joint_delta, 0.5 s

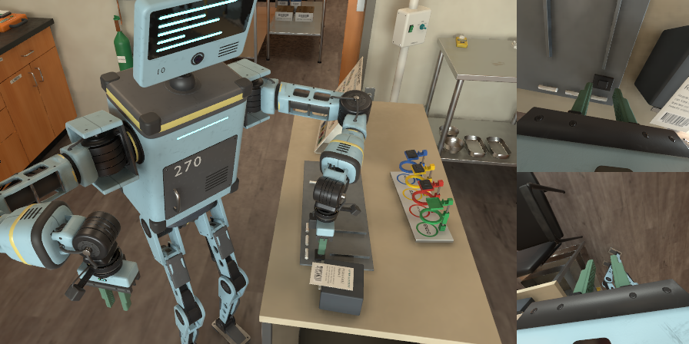R joints 111 84 -92 125 94 -96 -85, 334 -403 205, 0 -2 -100, -80 -59 1, 29. L joints 101 38 -108 105 86 -72 -70, 433 172 56, -1 0 -100, 67 -74 -1, 38. Torso joints 500. Base. Camera 968 -537 992, -60 52 -60, 66 75 -1

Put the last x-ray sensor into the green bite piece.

L467491490482471524501497 B500500500
